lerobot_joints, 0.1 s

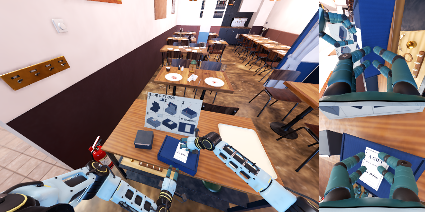R joints 31 35 -53 96 51 -59 132, 496 -82 107, 28 42 -86, 8 -91 -41, 27, tips 19 -22 131, 19 21 131, -19 21 131, -19 -21 131. L joints 32 15 -113 89 -46 -82 113, 361 -28 64, 92 -21 -33, -32 8 -94, 4, tips 19 11 130, 19 -9 130, -19 -11 130, -19 9 131. Torso joints 813. Base. Camera 134 16 742, 74 13 -66, 18 -98 0
{"right_j1.pos": 30.5, "right_j2.pos": 35.3, "right_j3.pos": -53.5, "right_j4.pos": 95.6, "right_j5.pos": 50.9, "right_j6.pos": -58.6, "right_j7.pos": 132.4, "right_grip.pos": 24, "right_thumb_x.pos": 18.6, "right_thumb_y.pos": -21.6, "right_thumb_z.pos": 130.7, "right_index_x.pos": 18.6, "right_index_y.pos": 21.4, "right_index_z.pos": 131.2, "right_middle_x.pos": -18.6, "right_middle_y.pos": 21.2, "right_middle_z.pos": 130.9, "right_ring_x.pos": -18.6, "right_ring_y.pos": -21.2, "right_ring_z.pos": 131.1, "left_j1.pos": 31.9, "left_j2.pos": 14.6, "left_j3.pos": -113.0, "left_j4.pos": 89.4, "left_j5.pos": -46.1, "left_j6.pos": -82.4, "left_j7.pos": 112.9, "left_grip.pos": 3, "left_thumb_x.pos": 18.5, "left_thumb_y.pos": 10.9, "left_thumb_z.pos": 130.4, "left_index_x.pos": 18.6, "left_index_y.pos": -8.9, "left_index_z.pos": 130.1, "left_middle_x.pos": -18.6, "left_middle_y.pos": -10.6, "left_middle_z.pos": 130.0, "left_ring_x.pos": -18.6, "left_ring_y.pos": 9.4, "left_ring_z.pos": 130.5, "t1.pos": 813.4, "forward.pos": 0.0, "left.pos": 0.0, "turn_left.pos": 0.0}

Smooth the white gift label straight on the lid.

{"right_j1.pos": 30.3, "right_j2.pos": 35.5, "right_j3.pos": -53.5, "right_j4.pos": 95.2, "right_j5.pos": 50.9, "right_j6.pos": -58.2, "right_j7.pos": 132.0, "right_grip.pos": 24, "right_thumb_x.pos": 18.6, "right_thumb_y.pos": -21.6, "right_thumb_z.pos": 130.6, "right_index_x.pos": 18.6, "right_index_y.pos": 21.3, "right_index_z.pos": 131.4, "right_middle_x.pos": -18.6, "right_middle_y.pos": 46.3, "right_middle_z.pos": 133.1, "right_ring_x.pos": -18.6, "right_ring_y.pos": -21.4, "right_ring_z.pos": 130.8, "left_j1.pos": 32.7, "left_j2.pos": 13.1, "left_j3.pos": -112.0, "left_j4.pos": 85.4, "left_j5.pos": -45.0, "left_j6.pos": -78.4, "left_j7.pos": 113.9, "left_grip.pos": 0, "left_thumb_x.pos": 18.5, "left_thumb_y.pos": 9.6, "left_thumb_z.pos": 129.6, "left_index_x.pos": 18.6, "left_index_y.pos": -4.9, "left_index_z.pos": 129.1, "left_middle_x.pos": -18.6, "left_middle_y.pos": -6.6, "left_middle_z.pos": 129.0, "left_ring_x.pos": -18.6, "left_ring_y.pos": 5.4, "left_ring_z.pos": 128.5, "t1.pos": 813.0, "forward.pos": 0.1, "left.pos": 0.0, "turn_left.pos": 0.0}
